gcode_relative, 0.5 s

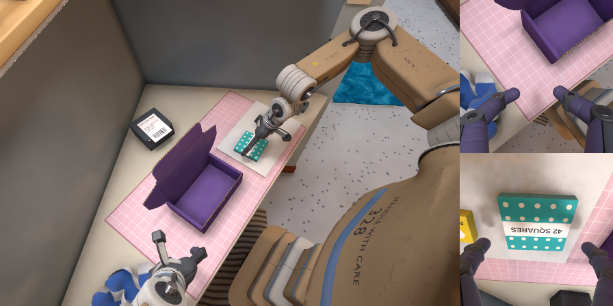R 448 -255 60, 34 2 -94, -7 100 0, 118, tips 0 -67 146, 0 67 147. L 380 184 168, 28 -28 -92, -57 -82 8, 42, tips 0 30 146, 0 -29 146. Base. Camera 256 164 730, 29 -42 -86, -82 -57 0

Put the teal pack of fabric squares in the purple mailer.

T1 G91 G1 X-0.2 Y0.1 Z0.7 A0.0 B0.0 C0.0 S118.0
T2 G91 G1 X0.2 Y0.0 Z0.8 A0.0 B0.0 C0.0 S42.7
